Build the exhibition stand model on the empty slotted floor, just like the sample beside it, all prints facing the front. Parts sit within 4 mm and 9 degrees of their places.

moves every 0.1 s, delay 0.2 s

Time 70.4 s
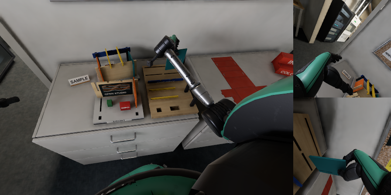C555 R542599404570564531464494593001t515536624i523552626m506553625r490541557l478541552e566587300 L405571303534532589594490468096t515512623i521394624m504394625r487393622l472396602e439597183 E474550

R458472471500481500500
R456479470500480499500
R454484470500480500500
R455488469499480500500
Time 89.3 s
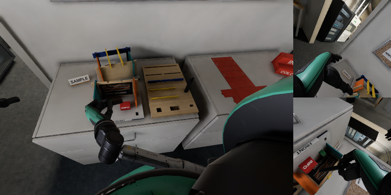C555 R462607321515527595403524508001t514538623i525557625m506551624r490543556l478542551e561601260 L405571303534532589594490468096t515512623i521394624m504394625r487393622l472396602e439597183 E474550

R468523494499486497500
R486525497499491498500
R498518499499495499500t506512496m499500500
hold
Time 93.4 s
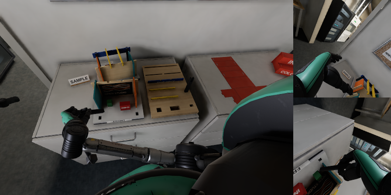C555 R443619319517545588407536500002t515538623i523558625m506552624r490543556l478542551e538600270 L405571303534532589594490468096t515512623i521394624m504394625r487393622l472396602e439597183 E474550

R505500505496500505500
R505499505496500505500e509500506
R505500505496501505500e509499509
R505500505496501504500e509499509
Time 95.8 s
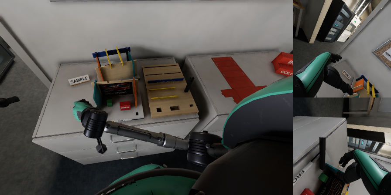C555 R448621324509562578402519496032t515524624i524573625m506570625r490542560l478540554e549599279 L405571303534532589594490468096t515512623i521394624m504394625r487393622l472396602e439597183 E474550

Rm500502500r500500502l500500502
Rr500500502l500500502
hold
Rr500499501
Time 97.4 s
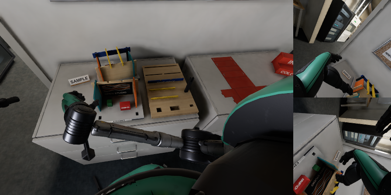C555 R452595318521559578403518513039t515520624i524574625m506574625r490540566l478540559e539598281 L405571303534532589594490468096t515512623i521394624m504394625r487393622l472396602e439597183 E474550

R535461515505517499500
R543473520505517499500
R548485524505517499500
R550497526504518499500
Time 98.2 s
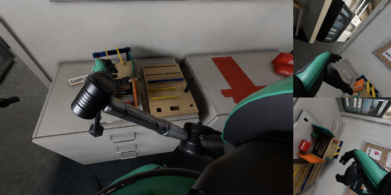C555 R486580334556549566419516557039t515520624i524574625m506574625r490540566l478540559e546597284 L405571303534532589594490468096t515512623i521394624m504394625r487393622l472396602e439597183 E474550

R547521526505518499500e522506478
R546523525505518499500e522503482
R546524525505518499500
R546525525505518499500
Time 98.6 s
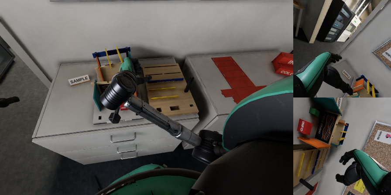C555 R505588344572545553436512576039t515520624i524574625m506574625r490540566l478540559e556599277 L405571303534532589594490468096t515512623i521394624m504394625r487393622l472396602e439597183 E474550

R546526525505517499500
R545527525504516499500
R545527524504516499500
R544528524504515499500
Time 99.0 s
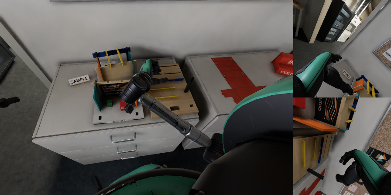C555 R523598353583541537456508590039t515520624i524574625m506574625r490540566l478540559e564599275 L405571303534532588594490468096t515512623i521394624m504394625r487393622l472396602e439597183 E474550

R544528524504515499500
R544529523504514500500e511497504
R543528521503512500500
R536525516503509500500
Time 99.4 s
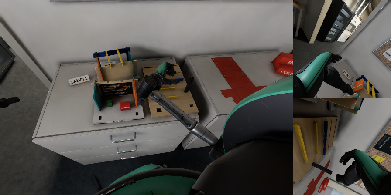C555 R539608361590538523474504597039t515520624i524574625m506574625r490540566l478540559e567598275 L405571303534532589594490468096t515512623i521394624m504394625r487393622l472396602e439597183 E474550

R526519510502506500500
R514511504
hold
R500500500500500500500
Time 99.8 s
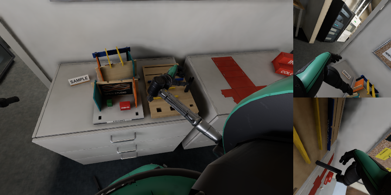C555 R553617367592538513486500599039t515520624i524574625m506574625r490540566l478540559e571597276 L405571303534532589594490468096t515512623i521394624m504394625r487393622l472396602e439597183 E474550

hold
hold
hold
R506504501t500502500i500499500m500498500
R512507502t500505500i500496500m500495500
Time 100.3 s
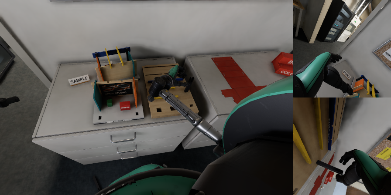C555 R553617367592538513486500599039t515520624i524574625m506574625r490540566l478540559e571597276 L405571303534532589594490468096t515512623i521394624m504394625r487393622l472396602e439597183 E474550

R516510502
R515511502t500504500i500496500m500495500
R514511502t500504500i500496500m500495500
R512509502i500496500m500495500
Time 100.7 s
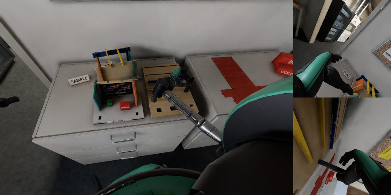C555 R557620368592538513486500599031t515524624i524570625m506569625r490540566l478540559e573596276 L405571303534532589594490468096t515512623i521394624m504394625r487393622l472396602e439597183 E474550

R507505501t500504500i500496500m500495500
Rt500504500i500496500m500495500
Rt500504500i500496500m500495500
Rt500504500i500496500m500495500
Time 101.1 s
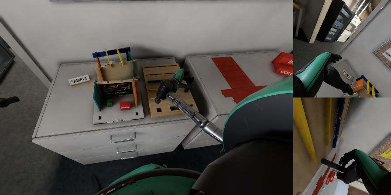C555 R561624368592538513486500599020t515529624i524565625m506562625r490540566l478540559e576596274 L405571303534532589594490468096t515512623i521394624m504394625r487393622l472396602e439597183 E474550

Rt500504500i500496500m500495500
Rt500504500i500496500m500495500
Rt500504500i500496500m500495500
Rt500499500i500496500m500500499
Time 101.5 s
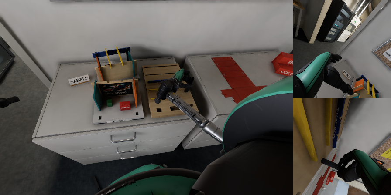C555 R561624368592538513486500599011t515533625i524560625m506557626r490540566l478540559e576596274 L405571303534532589594490468096t515512623i521394624m504394625r487393622l472396602e439597183 E474550

Ri500495500
Ri500495500
Rt500505499i500499500m500498500
Rt501512497i499498499m499495499r500500499l501500499
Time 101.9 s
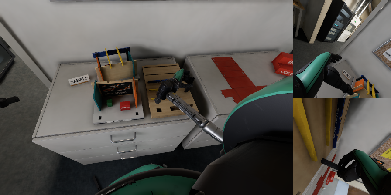C555 R561624368592538513486500599011t515531625i524556626m507557625r490540566l478540559e576596274 L405571303534532589594490468096t515512623i521394624m504394625r487393622l472396602e439597183 E474550

Rt502518494i498496497m499493497r500500497l501500497
Rt502517494i498493496m499492496
Rt501516495i498492497r500500497
R500497500r500500497l500500498
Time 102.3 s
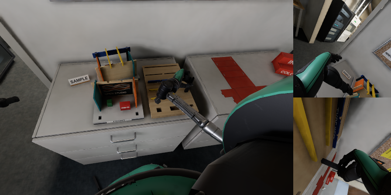C555 R561624368592538513486500599007t515534624i523557625m506556625r490540563l479540557e576596274 L405571303534532589594490468096t515512623i521394624m504394625r487393622l472396602e439597183 E474550

R500490500l500500498
R500484500i499492497r500500497l500501498
R500481500
R499479499500499500500r500501497l500501498
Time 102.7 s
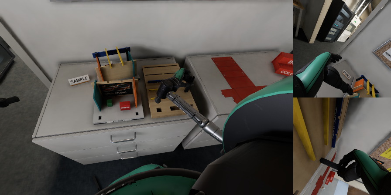C555 R561621368592538513486500599007t515534624i523556625m506556625r490540560l479540554e576596274 L405571303534532589594490468096t515512623i521394624m504394625r487393622l472396602e439597183 E474550

R496476496500497500500
R487475489500494499500
R473476478500490497500r500501498l500501498
R462478471500487496500e505499491
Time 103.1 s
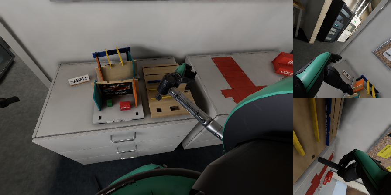C555 R560613367591538515483500599007t515534624i524556625m506556625r490541558l478541553e577595274 L405571303534532589594490468096t515512623i521394624m504394625r487393622l472396602e439597183 E474550

R457480468500486496500e503500492
R455481469500485496500m500492496r499502499e500501494
R454483469499484495500e498502495
R453483470500483495500e496502497
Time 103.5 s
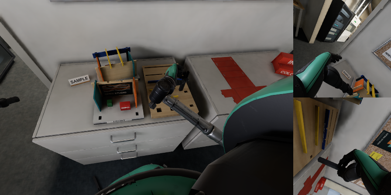C555 R543603355588533534463501593007t515534624i524556625m506556625r490542556l478542551e579595271 L405571303534532589594490468096t515512623i521394624m504394625r487393622l472396602e439597183 E474550

R453483471500482495500e494503499
R453483472500482496500e492504500
R452484473500482495500
R452484474500481495500
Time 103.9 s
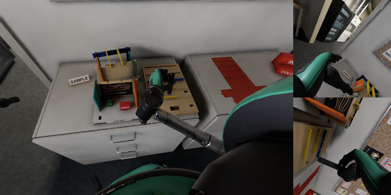C555 R524596344579528555442505581007t515534624i524556625m506556625r490543556l478542551e577596270 L405571303534532589594490468096t515512623i521394624m504394625r487393622l472396602e439597183 E474550

R452485475500481495500
R452486476500481496500
R451487477500481495500
R451488478500480495500
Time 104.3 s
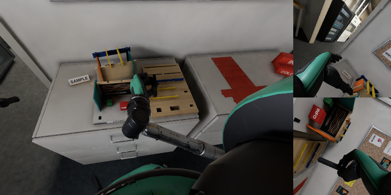C555 R505590335564523573424509564007t515534624i524556625m506556625r490543556l478542551e571598270 L405571303534532589594490468096t515512623i521394624m504394625r487393622l472396602e439597183 E474550

R450489480500480495500e480503508
R450491481500480495500e478503509
R449494482500481495500e476502508
R448498483499481495500e476502506
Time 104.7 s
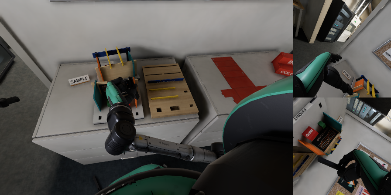C555 R484585326544519588410515541007t515534624i524556625m506556625r490543556l478542551e563600272 L405571303534532589594490468096t515512623i521394624m504394625r487393622l472396602e439597183 E474550

R447501484499481496500e476500507
R448508486499481496500
R450517489500482496500
R457528492500482496500
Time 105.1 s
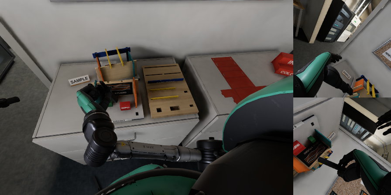C555 R463585320521517596404521518007t515534624i524556625m506556625r490543556l478542551e553600274 L405571303534532589594490468096t515512623i521394624m504394625r487393622l472396602e439597183 E474550

R465540495499483496500
R476549497499484496500
R487554499499485497500
R495550501499487498500
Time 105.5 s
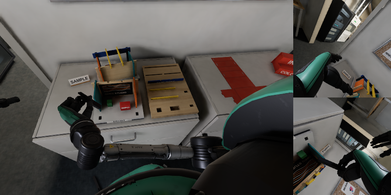C555 R447599317500517599404527496007t515534624i524556625m506556625r490543556l478542551e551600277 L405571303534532589594490468096t515512623i521394624m504394625r487393622l472396602e439597183 E474550

R500541501499491498500
R501526501500495499500
R501513500
R500504501500499500500
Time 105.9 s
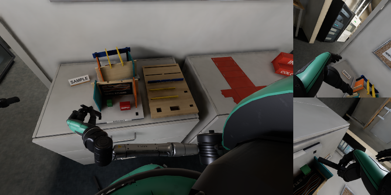C555 R445615317487517598406529483007t515534624i524556625m506556625r490543556l478542551e557599279 L405571303534532589594490468096t515512623i521394624m504394625r487393622l472396602e439597183 E474550

hold
hold
hold
hold
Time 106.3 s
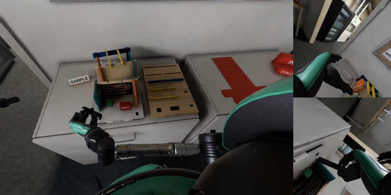C555 R445616317487517598406529482007t515534624i524556625m506556625r490543556l478542551e558599279 L405571303534532589594490468096t515512623i521394624m504394625r487393622l472396602e439597183 E474550

R500499500
R500498500
hold
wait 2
R499503500
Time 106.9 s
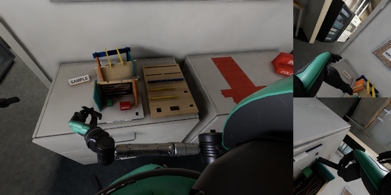C555 R445616317487517598406529482007t515534624i524556625m506556625r490543556l478542551e558599279 L405571303534532589594490468096t515512623i521394624m504394625r487393622l472396602e439597183 E474550

R497506500500499500500
R496508501
R496508501501499500500
R498505501501499500500
hold
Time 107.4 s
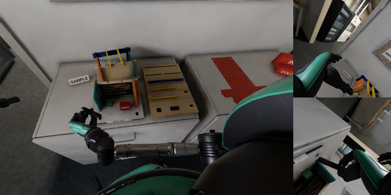C555 R444618317486517598406529481007t515534624i524556625m506556625r490543556l478542551e557599279 L405571303534532589594490468096t515512623i521394624m504394625r487393622l472396602e439597183 E474550

hold
hold
R500501500
R500503500500500501500
R499504500
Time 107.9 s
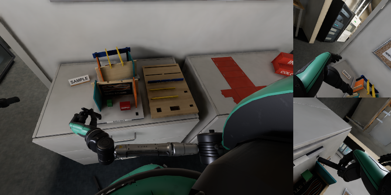C555 R443619317485516598406529481007t515534624i524556625m506556625r490543556l478542551e557599279 L405571303534532589594490468096t515512623i521394624m504394625r487393622l472396602e439597183 E474550

R500504500
R499502499
R499502498t502515495m499491495
R498501497
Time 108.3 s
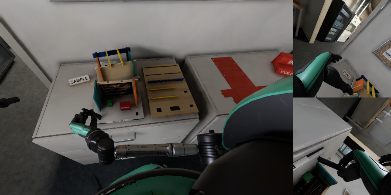C555 R443621317485516598406528481007t515534624i524556625m506556625r490543556l478542551e557599279 L405571303534532589594490468096t515512623i521394624m504394625r487393622l472396602e439597183 E474550

R498501497
R499500498499500501500
R501499501497501503500
R503499503495501505500e505499503
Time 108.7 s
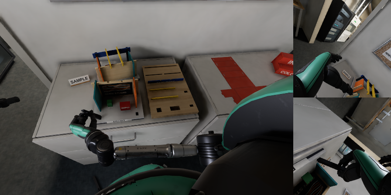C555 R443621316485516598406529481007t515534624i523556625m506556625r490543556l478542551e556599278 L405571303534532589594490468096t515512623i521394624m504394625r487393622l472396602e439597183 E474550

R504499504494501507500
R505500504495501507500
R505500505495501506500
R504500504495501505500
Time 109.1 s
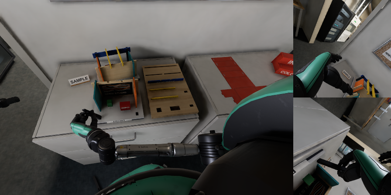C555 R444621318485521597404520480007t515534624i523555625m506556625r490543556l478542551e558599279 L405571303534532589594490468096t515512623i521394624m504394625r487393622l472396602e439597183 E474550

R505500505495501505500
R505500504495501505500
R505500504495500505500
R504500504496500505500
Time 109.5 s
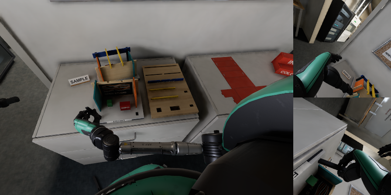C555 R446622319484527595403512481007t515534624i523556625m506556625r490543556l478542551e561598279 L405571303534532589594490468096t515512623i521394624m504394625r487393622l472396602e439597183 E474550

R504501505496500505500
R504501505496501505500
R504501504495501505500
R504501504496500504500
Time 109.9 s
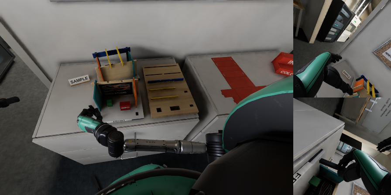C555 R447622321483531593402504480007t515534624i523556625m506556625r490543556l478542551e564598279 L405571303534532589594490468096t515512623i521394624m504394625r487393622l472396602e439597183 E474550

R503501503497500503500
hold
hold
hold
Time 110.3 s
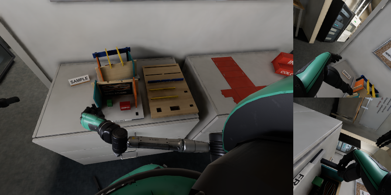C555 R449623322481535592402498481007t515534624i523556625m506556624r490543556l478542551e565598279 L405571303534532589594490468096t515512623i521394624m504394625r487393622l472396602e439597183 E474550

R500501500t501508498i499496499m500496498
Rt500501500i500499500m500499500
Rt500499500i500501500m500501500
Rt500499500i500502500m500502500
Rt501498500i500503500m500502500
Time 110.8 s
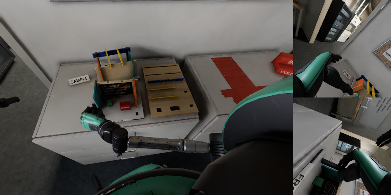C555 R449623322481535592402498481009t514532625i524556625m506556625r490543556l478542551e565598279 L405571303534532589594490468096t515512623i521394624m504394625r487393622l472396602e439597183 E474550

R500500500t501498500i500503500m500503500
Rt501492500i500510500m500509500r500498504l500499503
Rt500488500i500515500m500515500
Ri500514500m500515500r500498507l501498506
